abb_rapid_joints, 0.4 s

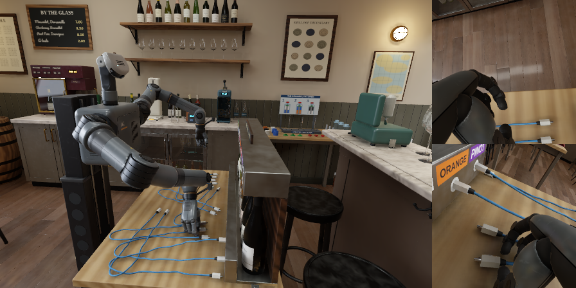R joints 62 46 -86 96 -128 95 -8, 471 -173 2, 24 6 -97, -13 -99 -10, 7, tips 17 30 107, 25 63 108, 6 43 75, -13 40 67. L joints 55 117 -79 103 -73 63 -60, 428 469 183, 36 -48 -80, 41 -69 60, 11, tips 17 -27 107, 26 -65 109, 6 -44 75, -13 -40 67. Torso joints 667. Base. Camera 601 -997 636, -7 96 -28, 100 8 2
T_ROB_R: MoveAbsJ [61.8,46.4,-85.8,96.1,-127.8,95.3,-8.5], vmax, fine, tool0;
T_ROB_R: g_MoveTo 7.2;
T_ROB_R: Set_thumb [17.1,29.6,107.3];
T_ROB_R: Set_index [25.5,63.4,108.5];
T_ROB_R: Set_middle [5.6,43.4,75.1];
T_ROB_R: Set_ring [-13.1,40.4,66.8];
T_ROB_L: MoveAbsJ [54.5,116.7,-79.4,103.3,-72.9,62.5,-60.2], vmax, fine, tool0;
T_ROB_L: g_MoveTo 11.2;
T_ROB_L: Set_thumb [17.5,-26.9,107.5];
T_ROB_L: Set_index [25.6,-65.1,109.3];
T_ROB_L: Set_middle [5.6,-44.0,75.3];
T_ROB_L: Set_ring [-13.1,-40.1,66.9];
Set_torso [666.6];
Set_base [0.0,0.0,0.0];

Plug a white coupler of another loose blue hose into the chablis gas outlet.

T_ROB_R: MoveAbsJ [61.5,45.6,-86.1,94.8,-128.0,95.1,-8.7], vmax, fine, tool0;
T_ROB_R: g_MoveTo 1.9;
T_ROB_R: Set_thumb [17.4,31.9,107.4];
T_ROB_R: Set_index [25.3,57.0,109.0];
T_ROB_R: Set_middle [5.6,43.2,74.7];
T_ROB_R: Set_ring [-13.3,40.5,66.6];
T_ROB_L: MoveAbsJ [54.5,116.7,-79.4,103.3,-72.9,62.6,-60.2], vmax, fine, tool0;
T_ROB_L: g_MoveTo 11.3;
T_ROB_L: Set_thumb [17.4,-26.8,107.5];
T_ROB_L: Set_index [25.6,-65.4,109.6];
T_ROB_L: Set_middle [5.6,-43.4,74.6];
T_ROB_L: Set_ring [-13.1,-40.1,66.6];
